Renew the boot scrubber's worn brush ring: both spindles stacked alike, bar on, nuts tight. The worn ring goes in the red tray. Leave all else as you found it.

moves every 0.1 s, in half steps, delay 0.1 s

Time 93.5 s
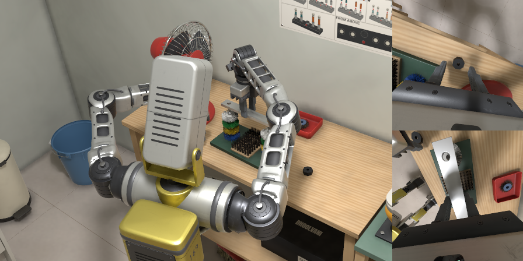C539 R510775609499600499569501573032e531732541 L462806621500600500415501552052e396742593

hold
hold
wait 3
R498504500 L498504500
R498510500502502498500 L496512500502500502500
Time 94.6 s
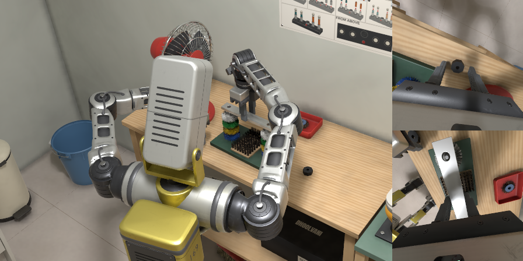C539 R510779609500600500569500572032e532733541 L462811621500600501414499551052e396745593

R500522500 L500510500
R500518500
hold
R500504500500500500517 L500500500500500500460
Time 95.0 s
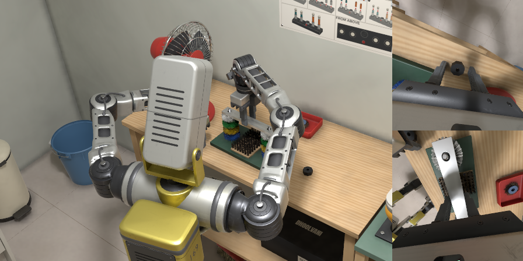C539 R510784609500600500569500572032e533735542 L462813621500600501414499551052e396746594

L500500500500500500460
L500500500500500500460
L500500500500500500490
L500500500500500500490
L500500500500500500490
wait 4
R500486500
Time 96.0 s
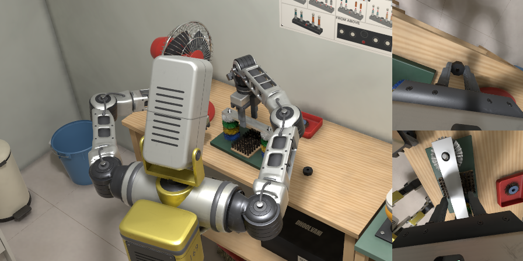C539 R510784609500600500569500572049e533736542 L462813621500600501414499551029e396746594

R502470498500496500504
R517454484500482500500
R537448468500462500500
R567462447500438500500
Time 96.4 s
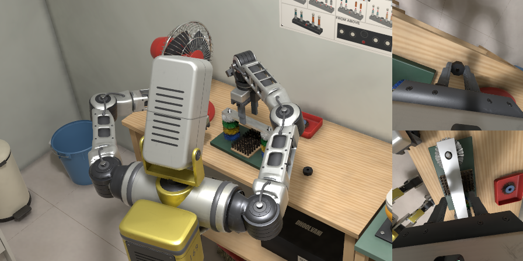C539 R511778608500600500565500576053e534733541 L462813621500600501414500551029e396746594

R588486427500422500500
R601502418500414502500e613502423
R599510418498412500500e599508418
R589538425498408500500e583526426
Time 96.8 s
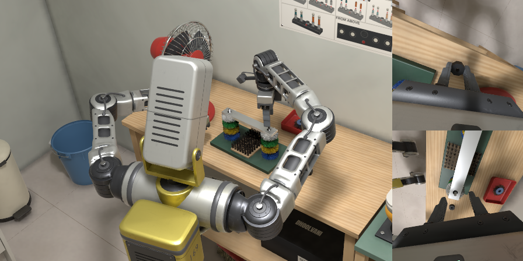C539 R528774594500600501517499598053e555731528 L462813621500600501414500551029e396746594

R576570436498406500500e572542429
R563596448498408500500
R552604457498414500500
R543596466498424500500
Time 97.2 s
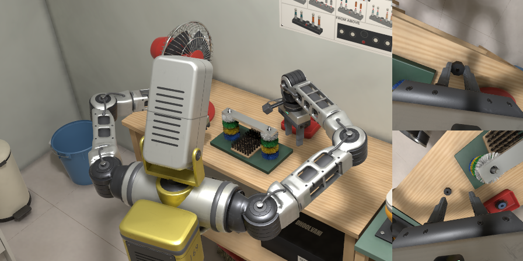C539 R545787580500600501451499587053e571738513 L462813621500600501414499551029e396746594

R534580473500438500500
R522556480500456500500
R515534487500474500500
R508514495500488500500
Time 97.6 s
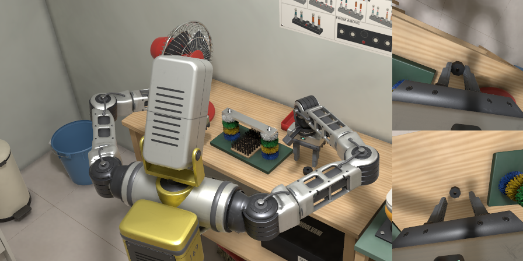C539 R552804574499600500417500556053e576747506 L462813621500600501414499551029e396746594

hold
R500500500
hold
hold
hold
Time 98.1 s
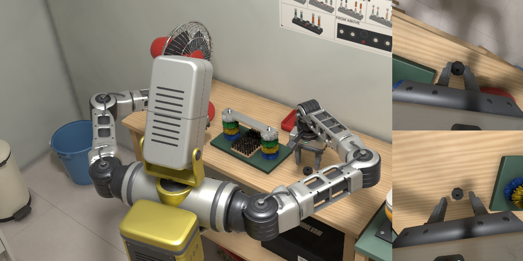C539 R553806573499600500414500552053e576748505 L462813621500600501414499551029e396746594

hold
R500516500
R500530500
R500534500500500498500
R500528500
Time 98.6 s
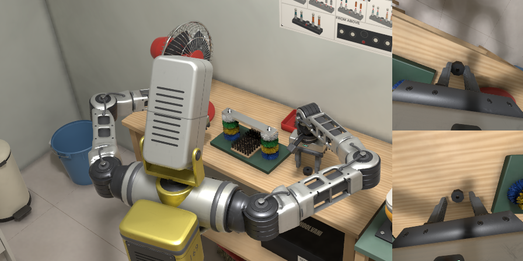C539 R553810573500600500415500552053e576749505 L462813621500600501414499551029e396746594

R500516500
R500506500500500500460
R500500500500498500460
R500500500500498500460
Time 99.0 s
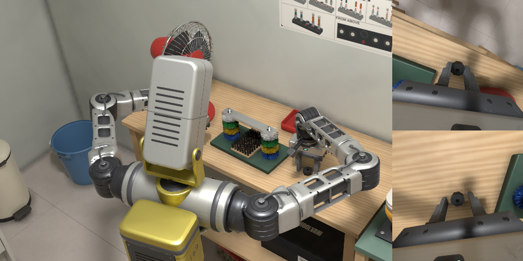C539 R553813573500600500414500552032e576751505 L462813621500600501414499551029e396746594

R500498500500500500490
R500500500500502500490
R500500500500500500490
R500500500
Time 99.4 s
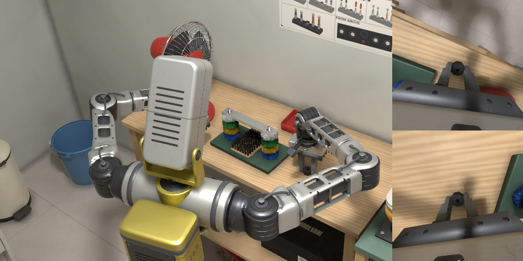C539 R553813573500600500414501552029e576751505 L462813621500600501414499551029e396746594

hold
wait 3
R500490500 L500490500
R498476502 L502476500500498500500
R493450507502494500500 L508448501500482500500e508474499
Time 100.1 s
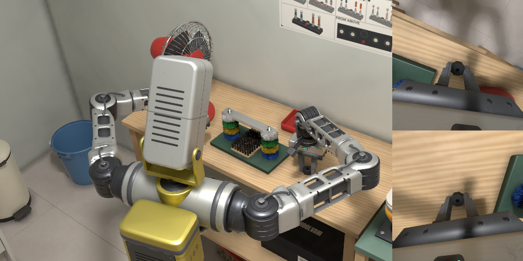C539 R553811573500600500414501551029e576751505 L462812621500600501414499551029e396746594

R483426514500484500500 L520424502500460500500e518462498
R470408523500470500500 L534406503500430500500e532452497
R459400532500458500500 L547400504500404500500e546450496
R451396537500454500500 L551396505500394500500e556448493
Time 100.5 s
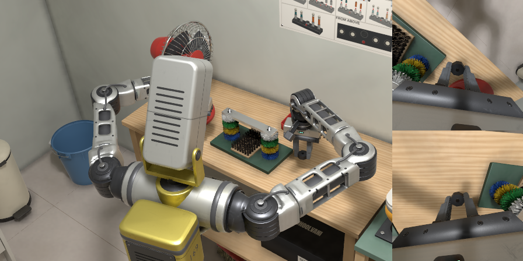C539 R548795577500600500407500537029e574745508 L467795622500600500401500515029e400738593

R449398537500454500500 L555400505500392500500e563450488
R442408544500454500500 L565410506500392498500e575456485
R434424550500456502500 L575424507500394498500e588464480
R436446550500462500500 L575444507500406500500
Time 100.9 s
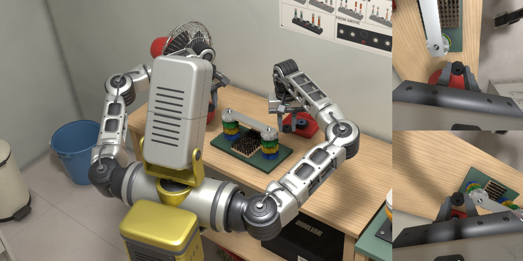C539 R537774586500600500400500503029e566735519 L480774623500600500421500439029e414728591

R444464542500468500500 L571460505500422500500
R461478530500478500500 L553476505500446500500
R476488520502488500500 L533486505502466500500
R489494509502494500500 L514494503502484500500
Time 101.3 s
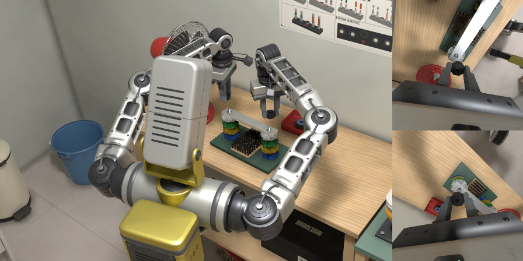C539 R526767594500600500402500482029e554730529 L493766624500600499460499408029e433725586

R496498502
hold
hold
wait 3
R500522500 L500524502
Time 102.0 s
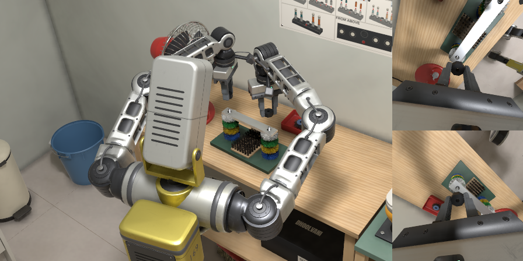C539 R525766595500600501402500481029e552730530 L494766624500600500464500407029e435725585

R502542500 L500544502
R502546500 L500550502500498500500
R500534498498500500500 L500540500
R500526500 L500528500
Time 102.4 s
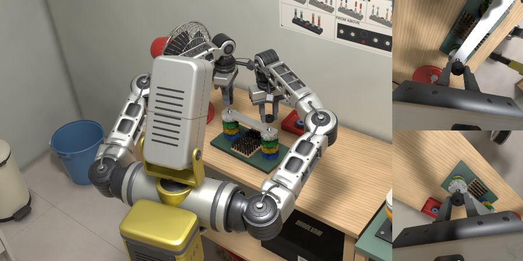C539 R525773595500600500402500481029e554733530 L494773624500600500464500407029e434728586

R500520500 L500520502
R500514500 L500514500e498500500
R500512500 L500512500e498498500
R500514500 L500512500
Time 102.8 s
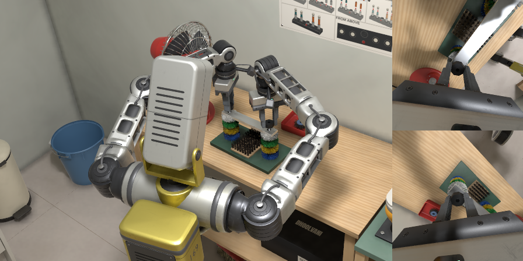C539 R525778594500600500402500481029e555736530 L494778624500600500465500406029e433730587

R500516500 L500516500
R500510500 L500510500
hold
hold
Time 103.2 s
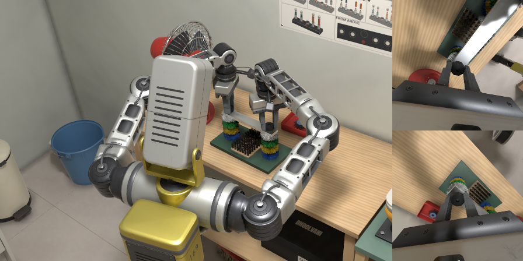C539 R525780594500600500402500481029e555737530 L494780624500600500465500406029e432730588

R500500500500548500500 L500502502500548500500
R500500502500598500500e500490496 L498502502500596500500
R500500502500616500500 L498502502500616500500
R500500502500618500500 L498502502500618500500e500504502
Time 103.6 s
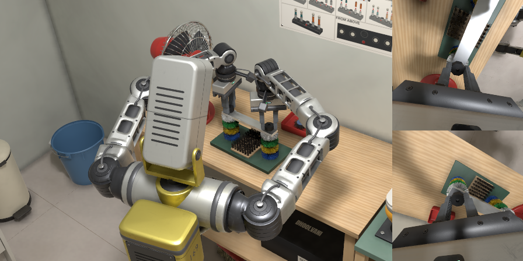C539 R525780594500600500401500515029e555736530 L494780624500600500436500423029e432731588

R502500502500618500500 L500502502500620500500
R502500502500618500500 L500502502500620500500
R502500502500618500500 L498502502498618500500e502508502
R502500500500618500500 L498502502498618500500
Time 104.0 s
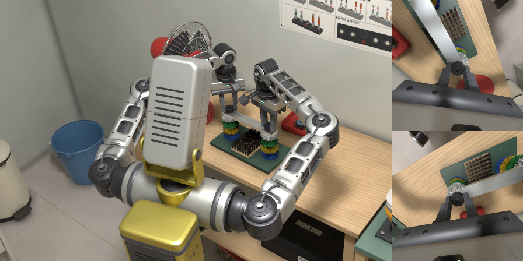C539 R525780595500600500448500585029e555734529 L494780624500600500400500501029e432733588

R502500500500618500500 L498502502498618500500
R502500500500618500500e498484496 L498502502498618500500e500502500
R502500500500618500500 L498502502498618500500
R502500500500618500500 L498502502498618500500
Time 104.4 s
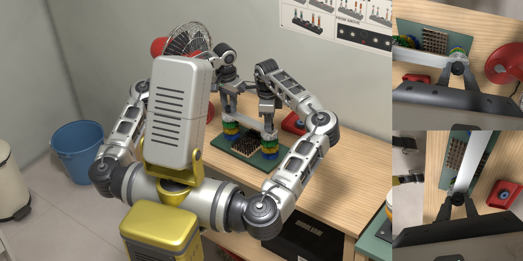C539 R525780595500600500531500595029e555732529 L494780624500600500436500577029e432733589

R502500500500618500500 L498502502500616500500
R502500500500618500500 L498502502500616500500e500500502
R502500500500620500500 L498502502498618500500
R502500500500618500500 L498502502500618500500
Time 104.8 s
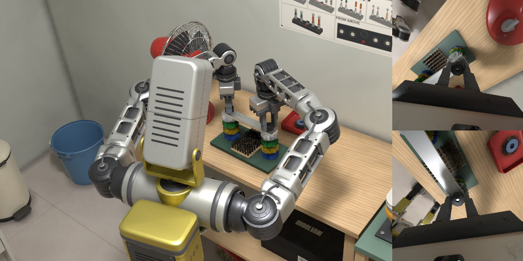C539 R525780595500600501593500537029e554730528 L494780624500600500517500598029e432734589

R502500500498618500500 L498502502500618500500
R502500500498618500500 L498502502500618500500e502500502
R500500500500618500500 L500502502500618500500
R500500500500618500500e494480497 L500502502500618500500
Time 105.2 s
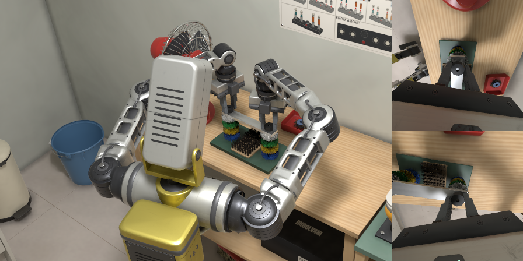C539 R525781595500600500588500453029e553728528 L494780624500600500587499550029e432735589

R500500500498618500500 L500502502500618500500
R500500500500618500500 L498502502500618500500
R500500500500618500500 L500502502500618500500
R500500500500610500500 L500502502500610500500e500496498
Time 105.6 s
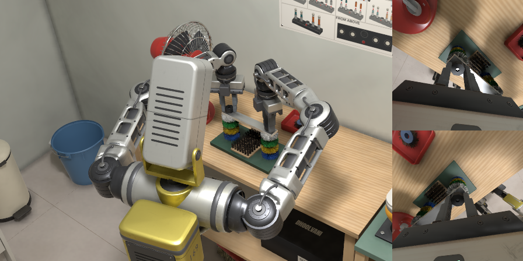C539 R525781595500600500521500402029e552724528 L494780624500600500594500466029e432737589

R500500500500570500500 L500502502500568500500
R500500500500526500513 L498502502500526500513
hold
L500500500
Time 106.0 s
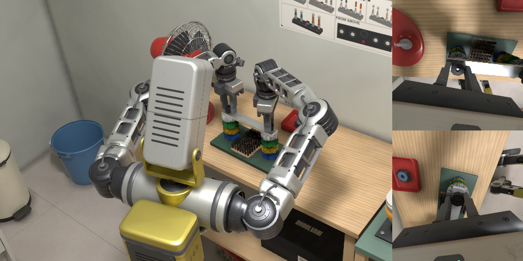C539 R525781595500600500468500405042e551723527 L494781624500600500564500423042e432736589

hold
hold
hold
R500500500500452500500 L502498498500452502500
R500500500498404500500 L502498498500404502500
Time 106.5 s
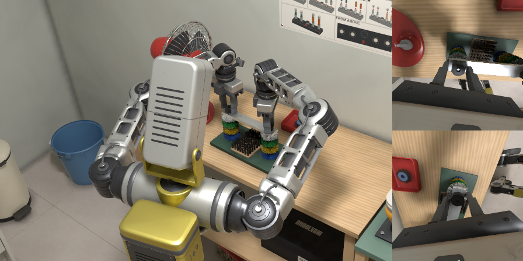C539 R525781595500600500468500405042e551723527 L494781624500600500564500423042e432736589

R500500500498386500500 L502500498500384502500
R500500500500386500500 L500500500500384500500
R500500500500384502500 L500500500500384500500e498494498
R500500500500384500500 L500500500500384500500
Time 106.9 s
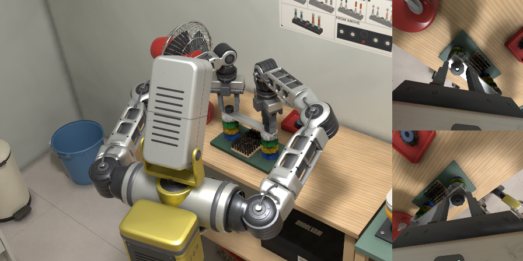C539 R525780595500600500543499410042e553726528 L495780624500600500599500489042e433736589

R500500500500384500500 L500500500500384500500
R500500500500384500500e502506502 L500500500500384500500e498494500
R500500500500384500500 L500500500500384500500
R500500500500384500500 L500498500500384500500
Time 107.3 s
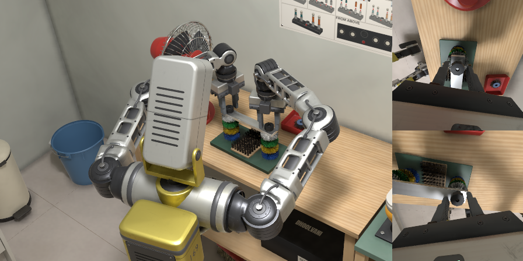C539 R525780595500600500596500473042e554728528 L495780624500600500573500568042e432735589

R500502500500384500500 L500502500500384500500
R500500502500384500500 L498502500500384502500e498492496
R500498500500384500500 L500500500500384500500
R500500500500384500500 L500498500500384500500
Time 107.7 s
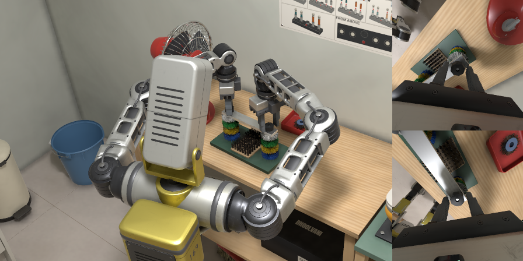C539 R525781595501600500589499546042e554731529 L495781624500600500507500600042e432734589

R500502500500384500500 L500500500500384500500
R500500500500384500500 L500500500500384500500e500492498
R500500500500384500500 L500500500500386500500
R500500500498384500500 L500498500500386500500
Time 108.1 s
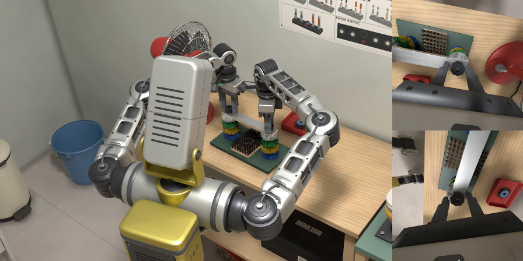C539 R525780595500600501512499599042e555733529 L494781624500600500422500563042e432733589

R500500500498386500500e498502502 L500500500500384500500e500492498
R498500500500386500500 L500502500500384500500
R500500500500384500500 L500500500500384500500
R500500500500392500500 L500500500500392500500e502492498
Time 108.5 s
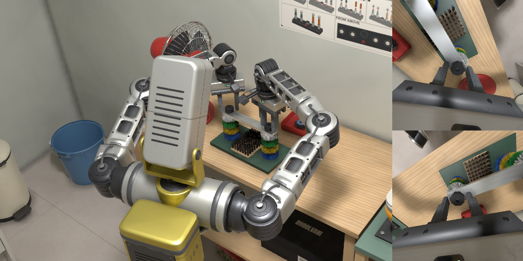C539 R525780595500600500434500575042e555734529 L494780624500600500402500483042e432732588

R500500500500432500500 L500500500500432500500
R500500500500474500460 L500498500500474500460
R500500500500496500460 L500500500500496500460
R500500500500500500460 L500502500500500500460
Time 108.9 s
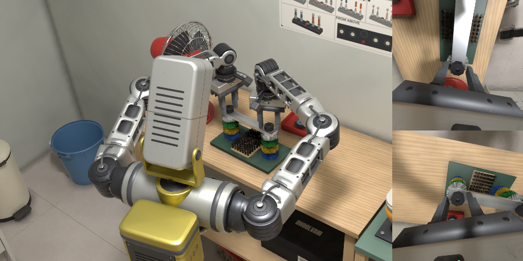C539 R525780595500600500405500532042e555735529 L494780624500600500423500436040e432731588

hold
hold
R500500500500500500460
hold
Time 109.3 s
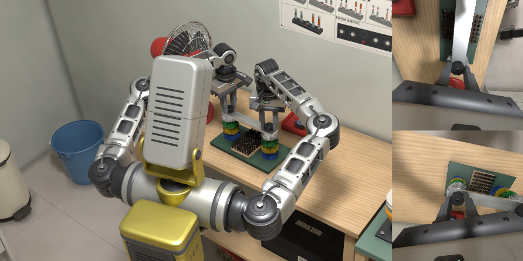C539 R525780595500600500405500531029e555735529 L494780624500600500424500436029e432731588

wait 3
R500500500500548500500 L500502500500548500500
R500500500500596500500 L500502500500596500500
R500500500500614500500 L500502500500616500500e500504502
R500500500500616500500 L500502500500616500500
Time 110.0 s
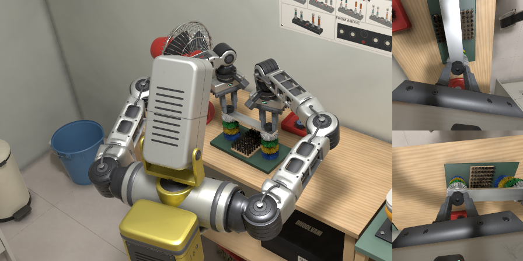C539 R525780595500600500421500561029e555735529 L494780624500600500406500465029e432732588

R500500500500616500500 L500502498500616500500
R500500500500616500500e498488498 L500502498500616500500
R500500500500616500500 L500502498498618500500
R500500500500616500500 L500502498498618500500e500502500
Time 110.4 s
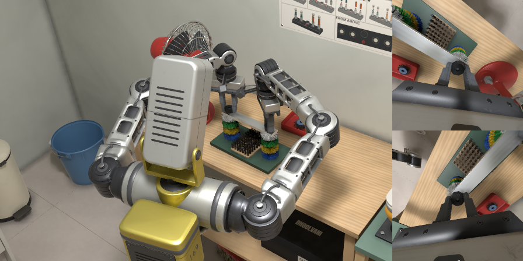C539 R525780595500600500494500600029e555733529 L494780624500600500412500548029e432733589

R500500500500616500500 L500502498498616500500
R500500500500618500500 L500502498498616500500
R500500500500618500500 L500502500498616500500
R500500500500616500500 L500502500498616500500e502500498
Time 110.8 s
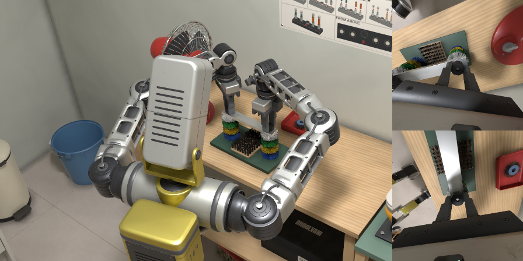C539 R525780595500600500564500577029e554731529 L495780624500600500468500595029e432734589

R500500500500616500500e494484499 L500502500498616500500
R500500500500616500500 L500502500498616500500
R500500500500616500500 L500502500498616500500
R500500500500616500500 L500502500498616500500
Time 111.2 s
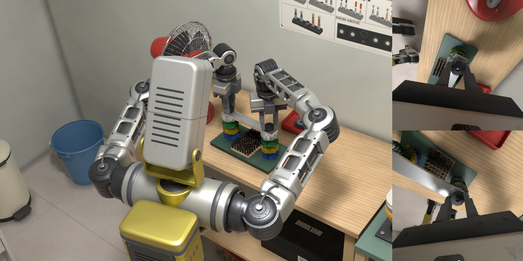C539 R525780595500600500600500491029e554729528 L495780624500600500560500580029e432735589

R500500500500616500500 L500502500498616500500e502502500
R500500500500616500500 L500502500498616500500
R500500500500616500500 L500502500500618502500
R500500500500616500500 L500502500500618502500
